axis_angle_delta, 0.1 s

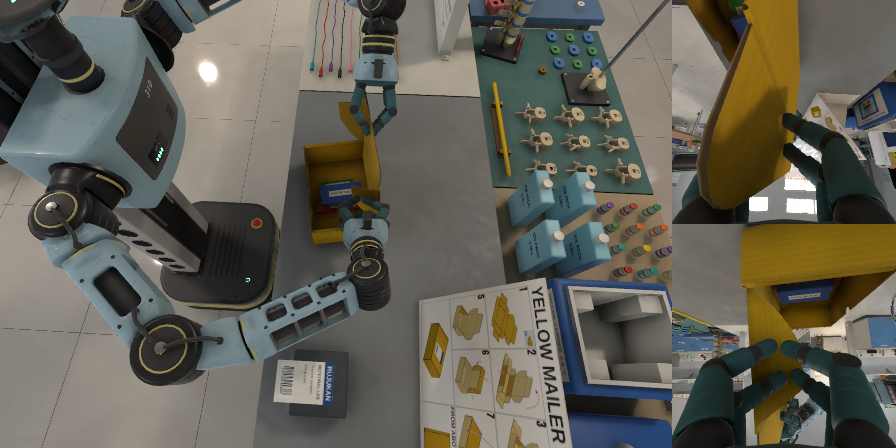R 547 -112 163, -4 87 -50, -100 -4 1, 3, tips 19 -14 126, 19 5 123, -19 14 127, -19 -4 122. L 555 17 260, -2 -71 -71, 100 1 -3, 0, tips 19 4 130, 19 -9 131, -19 -8 130, -19 5 130. Base. Camera 514 -439 825, -3 39 -92, 100 6 -1

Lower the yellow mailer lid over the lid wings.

right position: 0.4 1.8 0.0; rotation: 0.14 0.90 0.41 0.1; gripper: 3.4; thumb: 0.0 -1.1 0.5; index: 0.0 2.0 0.8; middle: 0.0 1.1 0.4; ring: 0.0 -2.7 1.1
left position: -0.1 -0.1 -0.1; rotation: -0.03 0.05 -1.00 0.8; gripper: 0.0; thumb: 0.0 -2.3 -1.4; index: 0.0 3.5 -2.5; middle: 0.0 3.1 -2.2; ring: 0.0 -3.0 -2.1
